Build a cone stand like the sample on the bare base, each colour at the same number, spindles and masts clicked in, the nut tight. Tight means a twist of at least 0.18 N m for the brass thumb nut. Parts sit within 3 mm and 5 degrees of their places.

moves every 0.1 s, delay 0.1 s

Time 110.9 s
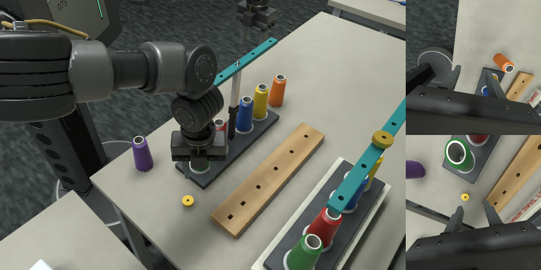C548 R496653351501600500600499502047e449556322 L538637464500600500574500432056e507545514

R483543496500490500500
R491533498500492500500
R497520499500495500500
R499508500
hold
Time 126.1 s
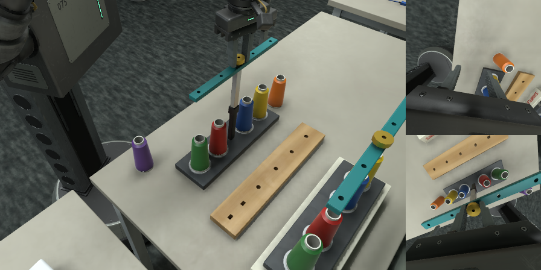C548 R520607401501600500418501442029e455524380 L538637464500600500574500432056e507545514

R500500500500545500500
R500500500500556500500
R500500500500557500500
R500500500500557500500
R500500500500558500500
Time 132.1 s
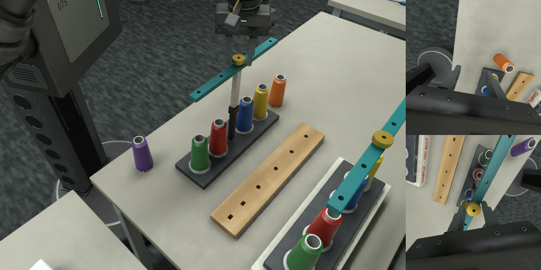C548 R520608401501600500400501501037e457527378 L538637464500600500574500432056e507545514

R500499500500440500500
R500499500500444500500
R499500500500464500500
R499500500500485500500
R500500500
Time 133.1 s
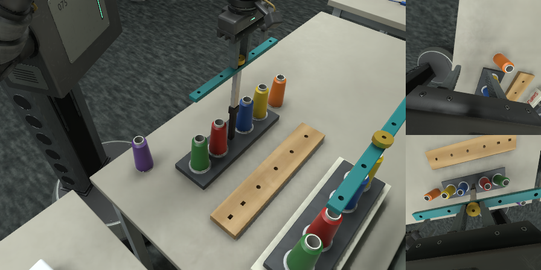C548 R520608401500600500433501425029e455525380 L538637464500600500574500432056e507545514

hold
R500499500500523500500
R500499500500546500500
R500499500500558500500
R500499500500559500500
R500499500500560500500
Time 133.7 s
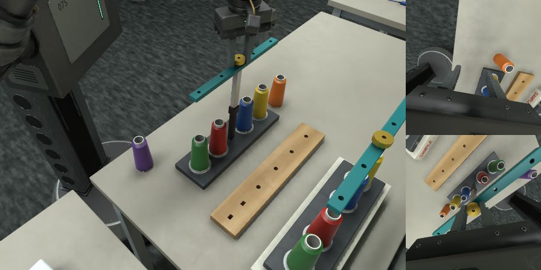C548 R520608401500600500403500477029e457527378 L538637464500600500574500432056e507545514

R500499500500560500500
R500499500500559500500
R500499500500559500500
R500499500500559500500e504505497
R500499500500560500500e501501499
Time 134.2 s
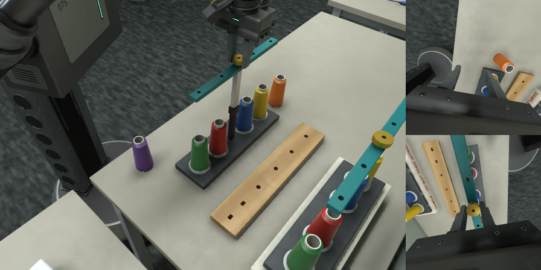C548 R520608401500600500432500573029e461532375 L538637464500600500574500432056e507545514

R500499500500559500500e499498501
R500499500500559500500e499499501
R500499500500559500500e500500500
R500499500500560500500e500500500
R500499500500560500500e499499500
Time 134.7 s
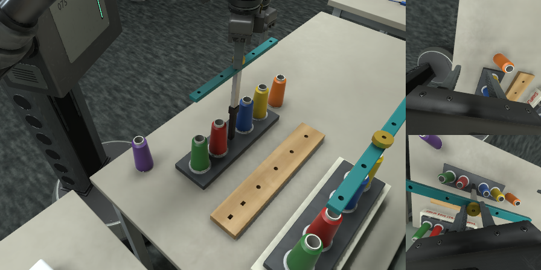C548 R520608401500600500528500596029e462533375 L538637464500600500574500432056e507545514

R500499500500560500500e499499501
R500499499500559500500e499499500
R500499499500559500500e500500500
R500499499500559500500e500501499
R500499499500560500500e500500500
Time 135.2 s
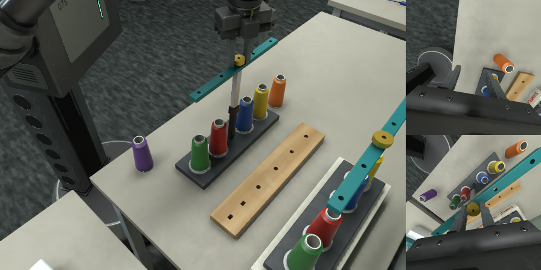C548 R520608401499600500597501524029e462533375 L538637464500600500574500432056e507545514

R500499500500560500500e500499500
R500499500500560500500e499498500
R500499499500560500500e499499499
R500499499500559500500e500500499
R500499500500560500500e500500499
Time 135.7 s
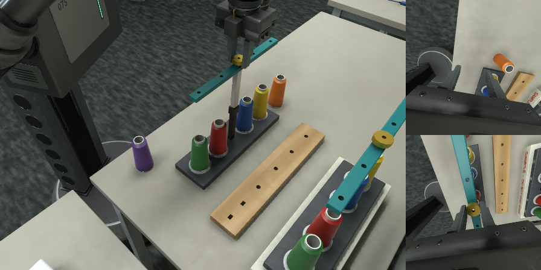C548 R520608401499600501569501428029e462533374 L538637464500600500574500432056e507545514

R499499500500559500500e500499500
R499499500500559500500
R500499500500555500514e504505497
R500499500500537500508
R499499500500515500500
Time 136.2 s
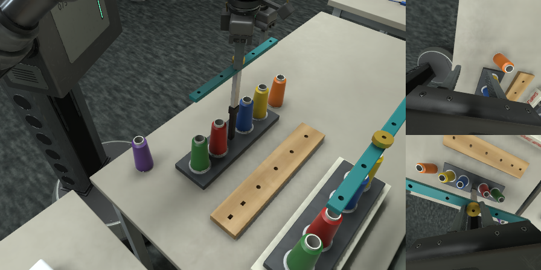C548 R520608401500600501477501403034e463534373 L538637464500600500574500432056e507545514

hold
hold
hold
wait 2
R500499500500477500500
R500499500500454500500
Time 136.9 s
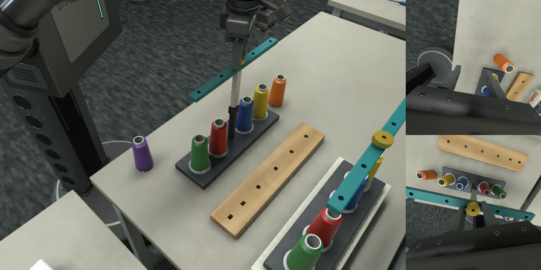C548 R520608401500600501474501404037e463534373 L538637464500600500574500432056e507545514

R500499500500441500500
R500500500500441500500e491488508
R500500500500441500500
R499500500500441500500
R499500500500441499500
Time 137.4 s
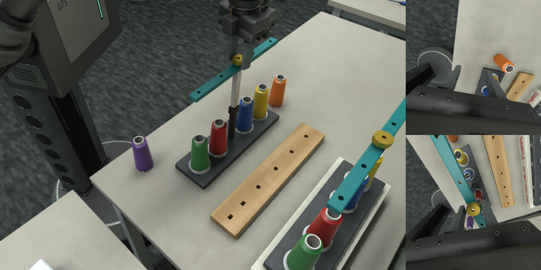C548 R520608401499600500568501427037e459529376 L538637464500600500574500432056e507545514

R500500500500441499500e496495503
R500499500500441500500e500500501
R500500500500440500500
R500500500500440500500e500500500
R500500500500441500500e500501500
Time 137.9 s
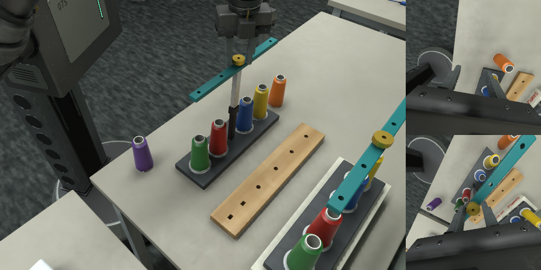C548 R520608401500600500598501522037e458527378 L538637464500600500574500432056e507545514

R500499500500441500500e500501500
R500500499500440500500e500500500
R500500500500440500500e500500500
R500500500500441500500e499499500
R500500500500441500500e499499500
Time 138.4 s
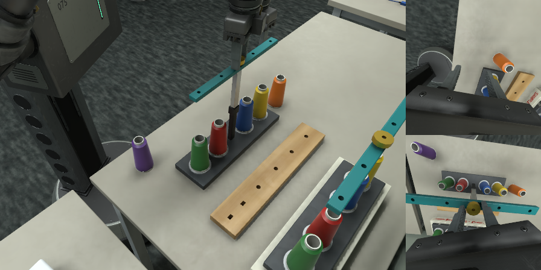C548 R520608401500600500530500595037e458527378 L538637464500600500574500432056e507545514

R499499500500440500500e499499499
R499500500500440499500e499499498
R500500500500440499500e499500498
R500500500500441500500e500500499
R500499500500441500500e500499501
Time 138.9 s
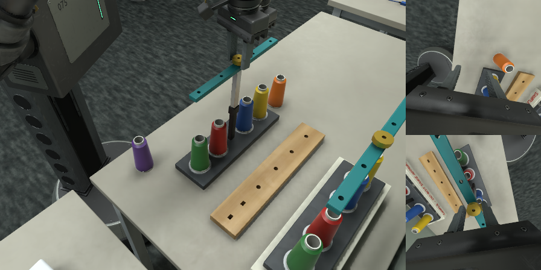C548 R520608401501600500433501574037e457527378 L538637464500600500574500432056e507545514

R500500500500440500500e500499500
R500500500500441500500e500500500
R500500500500440500500e500500500
R500499500500440500500
R500499500500441500500
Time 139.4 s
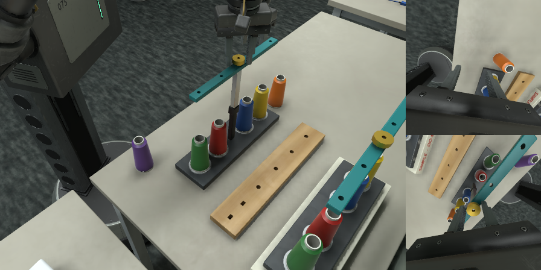C548 R520608401500600500402500479037e457527378 L538637464500600500574500432056e507545514

R499499500500445500500
R499500500500464500500
hold
hold
R500500500500500500479
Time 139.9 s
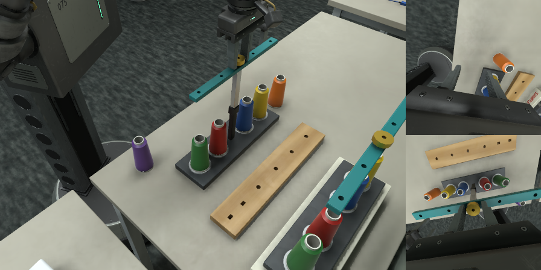C548 R520608401500600500434500425037e454524381 L538637464500600500574500432056e507545514

R500500500
hold
hold
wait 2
R500500500500524500500
R500500500500547500500
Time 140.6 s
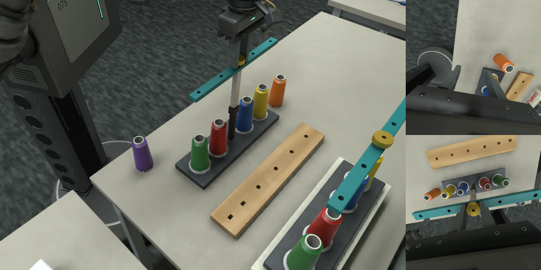C548 R520608401500600500434501425029e455524381 L538637464500600500574500432056e507545514

R500500500500558500500
R500500500500558500500
R500500500500559500500
R500500500500560500500
R500500500500558500500
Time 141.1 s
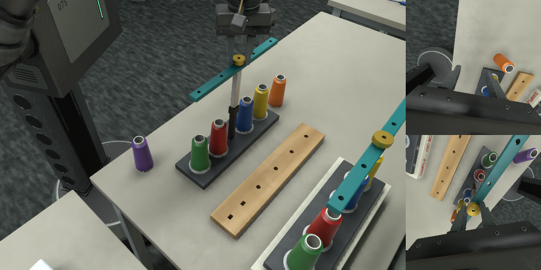C548 R520608401500600500400500508029e458528377 L538637464500600500574500432056e507545514

R500500500500559500500
R500500500500559500500
R500500500500559499500e504506495
R500500500500559499500e500500498
R500500500500559500500e499499500
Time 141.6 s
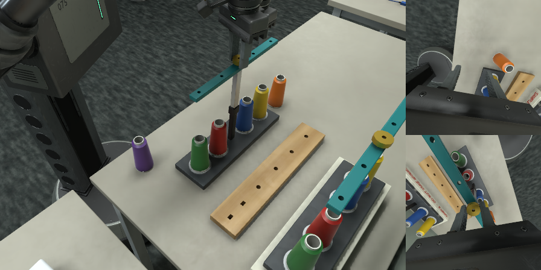C548 R520608401500600499456501590029e462533374 L538637464500600500574500432056e507545514

R500500500500559500500e499499501
R500500500500559500500e499499501
R500500500500560500500e500500500
R500500499500559500500e501501500
R500500499500559500500e500501500
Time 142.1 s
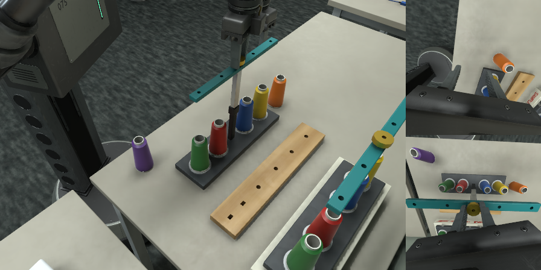C548 R520608401500600500555501583029e462532375 L538637464500600500574500432056e507545514

R500500499500559500500e500500500
R500500499500559500500e501500499
R500499499500559500500e500499500
R500499499500560500500e500500500
R500499499500559500500e499499500
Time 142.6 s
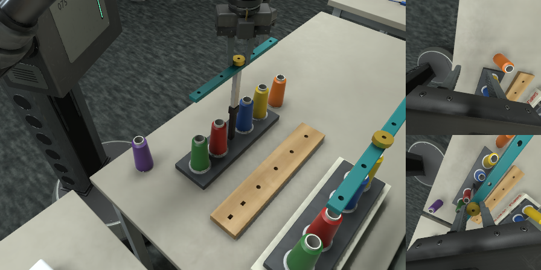C548 R520608401499600500600501496029e462533374 L538637464500600500574500432056e507545514

R500499499500559500500e500499500
R500499499500560500500e500500499
R500499500500560500500e500501499
R500499500500559500500e500500500
R499499500500559500500
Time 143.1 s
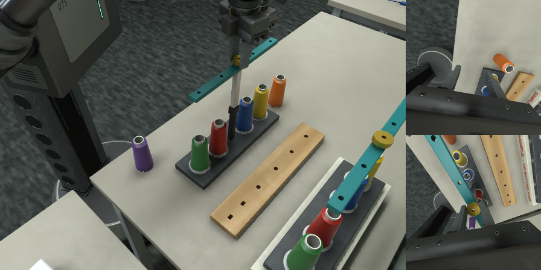C548 R520608401500600501547501412029e462533374 L538637464500600500574500432056e507545514

R499499500500555500515e501501498
R500499499500536500508
R500499500500515500500
hold
R499500500
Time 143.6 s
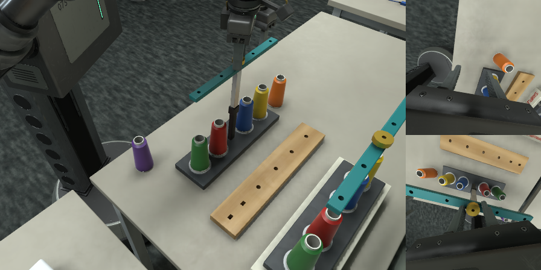C548 R520608401500600501475501403037e462534373 L538637464500600500574500432056e507545514

hold
hold
hold
R500500500500477500500
R500500500500454500500e493490507
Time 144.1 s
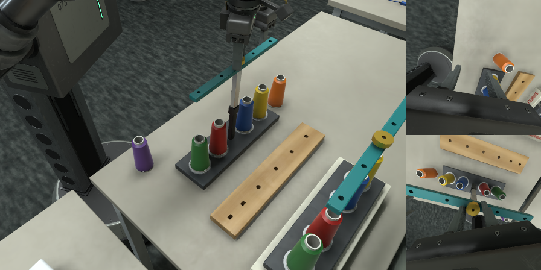C548 R520608401500600501477501403037e462533373 L538637464500600500574500432056e507545514

R500500501500442500500
R499499500500441500500
R499499500500440500500
R500500499500440499500
R500500500500441500500e496495504
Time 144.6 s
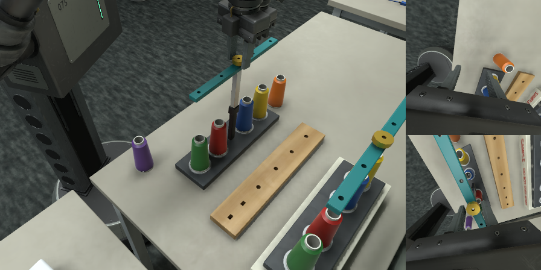C548 R520608401499600500571501429037e459529377 L538637464500600500574500432056e507545514

R500500500500441500500
R500500500500441500500e500499501
R500500500500440499500e501501498
R500500500500441499500e501501498
R499500500500441500500e500500501
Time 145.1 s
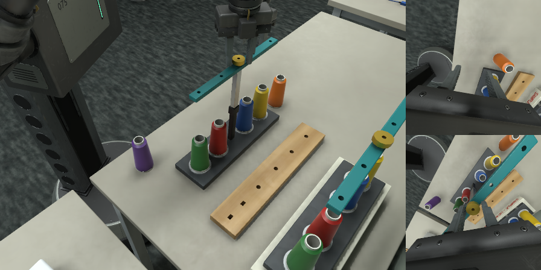C548 R520608401500600500597500526037e458527378 L538637464500600500574500432056e507545514

R500499500500440500500e500500501
R500500500500441500500e500500500
R500500500500441500500e499499501
R500500500500440500500e499499500
R500500500500441500500e499499500
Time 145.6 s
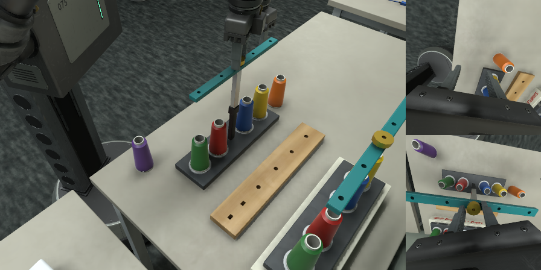C548 R520608401500600500526500596037e457527378 L538637464500600500574500432056e507545514

R500500500500441499500e500500499
R500500500500440499500e500500498
R500499500500440500500e500500498
R500499500500440500500e501500499
R500500500500440500500e500500500
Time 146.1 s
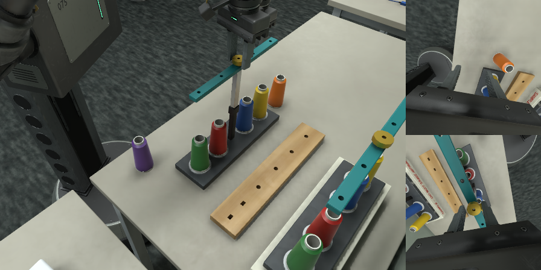C548 R520608401500600500430500571037e457527378 L538637464500600500574500432056e507545514

R500500500500441500500e499499500
R499500500500441500500e499499500
R499500500500441500500e500500499
R500500500500441500500
R500499500500440500500
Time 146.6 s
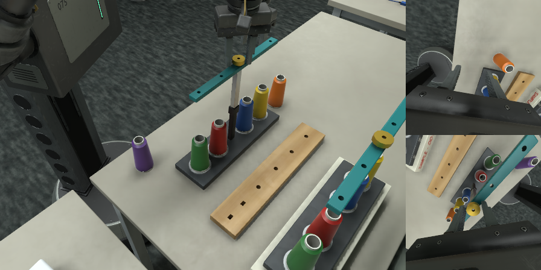C548 R520608401500600500403500476037e457527378 L538637464500600500574500432056e507545514

R500499500500444500500
R499500500500464500500
hold
hold
R500500500500500500479
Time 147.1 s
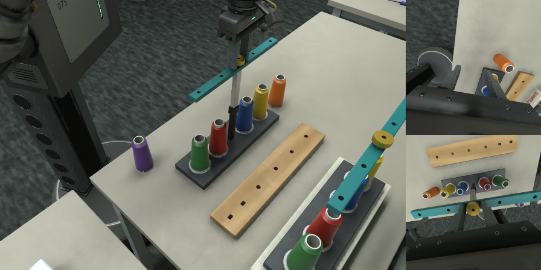C548 R520608401500600500437500423037e455524381 L538637464500600500574500432056e507545514

hold
hold
hold
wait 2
R500499500500521500500
R500500500500543500500
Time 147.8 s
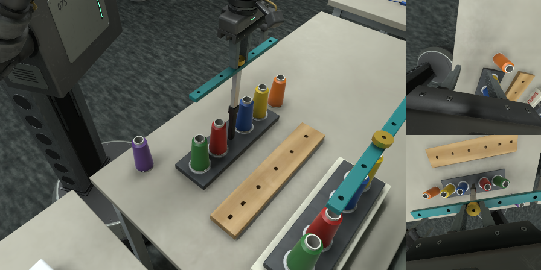C548 R520608401500600500437500423029e455524381 L538637464500600500574500432056e507545514

R500499500500554500500
R500499500500554500500
R500499500500554500500
R500499500500554499500
R500499500500555499500
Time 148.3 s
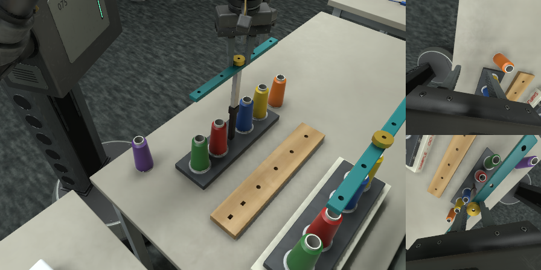C548 R520608401500600500400500496029e458528377 L538637464500600500574500432056e507545514

R500499500500554499500
R500499500500554500500
R500499500500554500500e505507496
R500499500500554499500e502503498
R500499500500555499500e500501500
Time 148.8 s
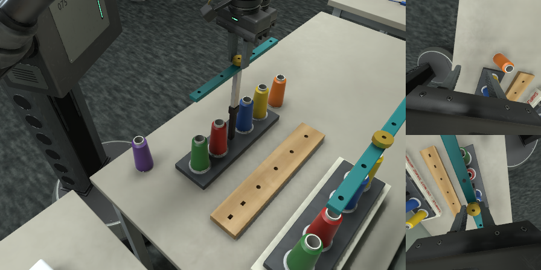C548 R520608401500600500439500579029e462532374 L538637464500600500574500432056e507545514

R500499500500554500500e500500501
R500499500500554500500e499499501
R500499500500554500500e499498501
R500499499500555500500e500499501
R500499499500554500500e501500500
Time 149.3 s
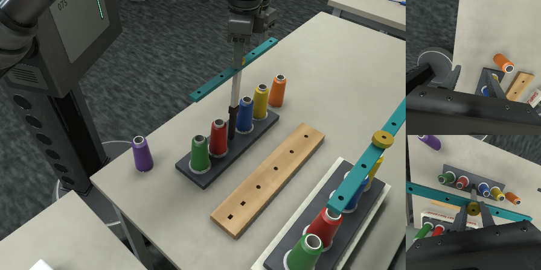C548 R520608401500600500530500595029e462533375 L538637464500600500574500432056e507545514

R500499499500555500500e500500500
R500499499500554500500e500500501
R500499499500554500500e500500501
R500499499500555500500e500499501
R500499499500553500500e500499501
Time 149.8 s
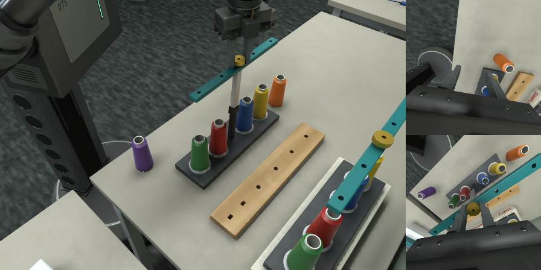C548 R520608401499600500595500531029e462533374 L538637464500600500574500432056e507546514

R500499499500545500500e500499500
R500499499500536500500
R500499499500531500500e500499500
R500499499500529500500
R499499499500529500500e500499500
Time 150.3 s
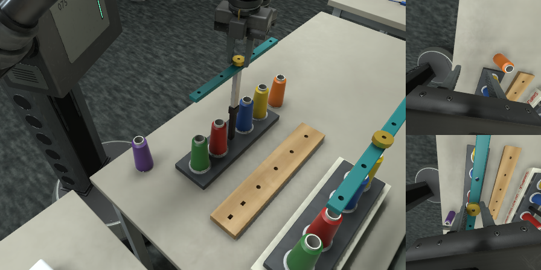C548 R520608401499600500591501458029e462533374 L538637464500600500574500432056e507545514

R499499499500529500500e499498501
R500499499500530500500
R499499500500528500500e500500500
R499499499500522500500
R499499500500515500500e499498502
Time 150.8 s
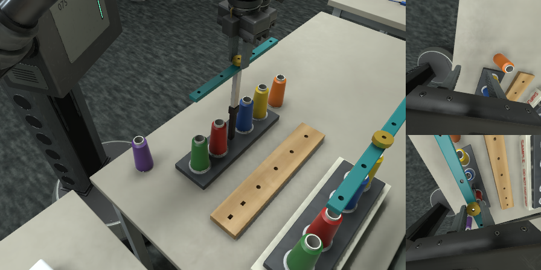C548 R520608401500600501560501420029e462533374 L538637464500600500574500432056e507545514

R500499500500511500500
R500499500500511500500
R500499500500511500500
R500500500500497500500
hold
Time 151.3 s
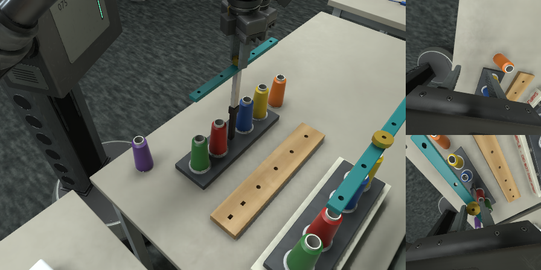C548 R520608401500600500541500409028e462533374 L538637464500600500574500432056e507545514

hold
hold
hold
R500500500500499500517
hold
hold
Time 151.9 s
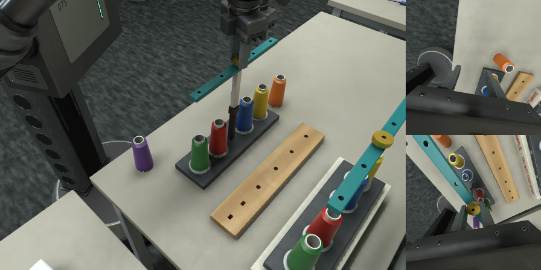C548 R520608401500600500546500411028e462533374 L538637464500600500574500432056e507545514

hold
R499499500500499500500
hold
hold
R500500500
hold
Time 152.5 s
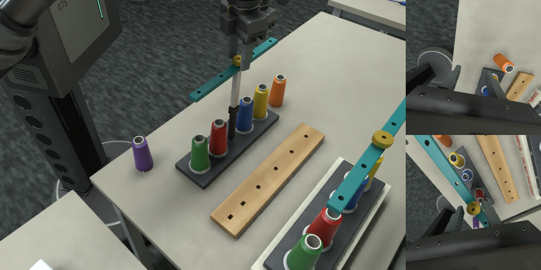C548 R520608401500600500547500412045e462533374 L538637464500600500574500432056e507546514

hold
R500495500
R500486500
R497478495
R491477485
R483480472e478479480
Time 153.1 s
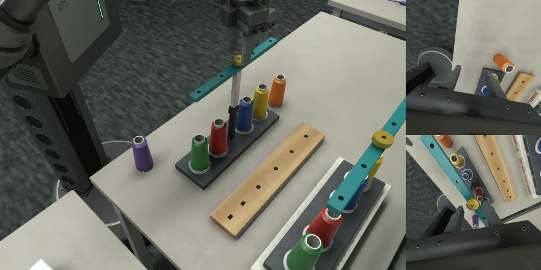C548 R519602400500600500547500412045e460531376 L538637464499600500574500432056e507545514

R477487459e473479467
R473492453e472484458
R472496453500500500500e474490456
R476497459
R482498470
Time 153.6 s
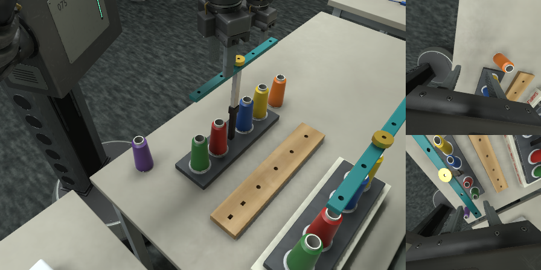C548 R507597379500600500547500412045e448522359 L538637464500600500574500432056e507545514

R489499481
hold
hold
hold
hold
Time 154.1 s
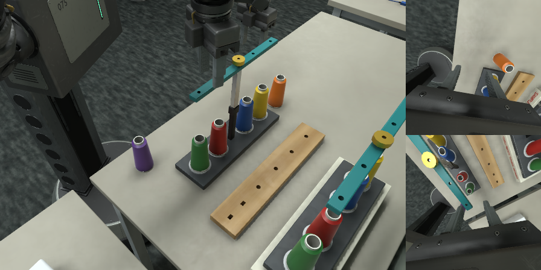C548 R503596372500600500547500412045e442521351 L538637464500600500574500432056e507545514

R499500500
hold
hold
hold
hold
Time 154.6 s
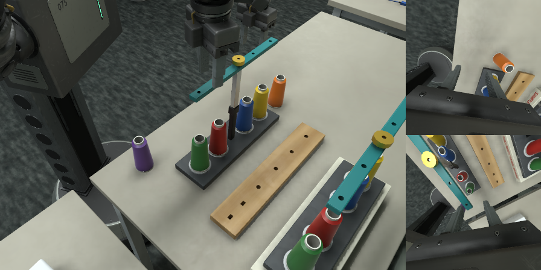C548 R503597372500600500547500412045e442521351 L538637464500600500574500432056e507545514

hold
hold
R500500500
hold
hold
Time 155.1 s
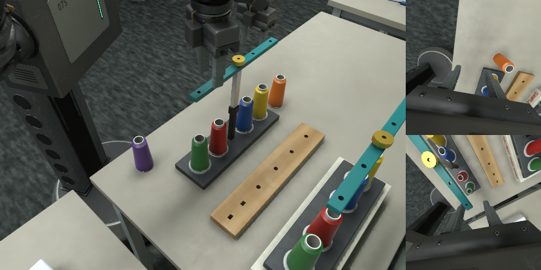C548 R503597372500600500547500412045e442521351 L538637464500600500574500432056e507545514

done
